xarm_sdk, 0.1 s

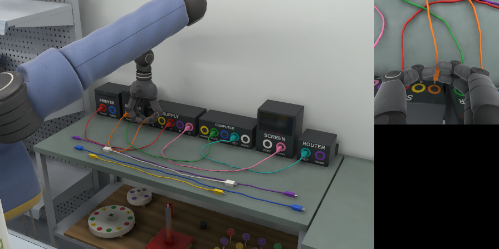R 762 51 50, -7 -1 -100, -25 97 1, 3, tips 0 -14 158, 15 10 160, -15 14 159. Base. Camera -396 -1181 824, 68 60 -42, 65 -76 -2
arm.set_servo_cartesian([761.9, 51.3, 49.6, 179.6, -4.2, -165.7])
arm.set_gripper_position(17)
arm.move_thumb(0.0, -13.7, 158.0)
arm.move_index(15.2, 10.1, 159.6)
arm.move_middle(-15.2, 13.8, 159.4)
base.move(0.0, 0.0, 0.0)

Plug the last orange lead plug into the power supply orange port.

arm.set_servo_cartesian([774.7, 54.3, 50.1, 179.7, -4.2, -165.7])
arm.set_gripper_position(0)
arm.move_thumb(0.0, 7.6, 142.4)
arm.move_index(15.2, -7.3, 148.1)
arm.move_middle(-15.2, -5.0, 148.1)
base.move(0.1, 0.0, 0.0)
